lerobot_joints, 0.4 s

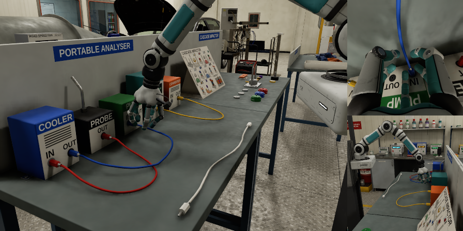R joints 16 49 91 -1 26 -17, 679 -176 58, 22 -7 -97, 97 4 22, 49, tips 0 -32 147, 31 -10 147, 19 27 147, -19 26 147, -31 -10 147. Torso joints 800. Base. Camera 404 775 419, 16 -93 -32, -99 -17 0
{"j1.pos": 15.8, "j2.pos": 49.1, "j3.pos": 91.0, "j4.pos": -0.7, "j5.pos": 26.2, "j6.pos": -16.9, "grip.pos": 31, "thumb_x.pos": 0.0, "thumb_y.pos": -32.3, "thumb_z.pos": 147.0, "index_x.pos": 31.0, "index_y.pos": -10.2, "index_z.pos": 146.8, "middle_x.pos": 19.0, "middle_y.pos": 26.5, "middle_z.pos": 146.7, "ring_x.pos": -18.6, "ring_y.pos": 25.8, "ring_z.pos": 147.1, "little_x.pos": -30.8, "little_y.pos": -10.2, "little_z.pos": 147.0, "t1.pos": 799.9, "forward.pos": 0.0, "left.pos": 0.0, "turn_left.pos": 0.0}

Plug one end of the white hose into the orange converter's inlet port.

{"j1.pos": 15.9, "j2.pos": 42.6, "j3.pos": 97.3, "j4.pos": -5.2, "j5.pos": 28.4, "j6.pos": -2.1, "grip.pos": 31, "thumb_x.pos": 0.0, "thumb_y.pos": -33.0, "thumb_z.pos": 146.5, "index_x.pos": 30.7, "index_y.pos": -10.3, "index_z.pos": 147.1, "middle_x.pos": 18.9, "middle_y.pos": 26.2, "middle_z.pos": 146.6, "ring_x.pos": -18.6, "ring_y.pos": 25.6, "ring_z.pos": 147.2, "little_x.pos": -30.3, "little_y.pos": -10.2, "little_z.pos": 147.1, "t1.pos": 800.0, "forward.pos": -0.1, "left.pos": 0.0, "turn_left.pos": 0.0}
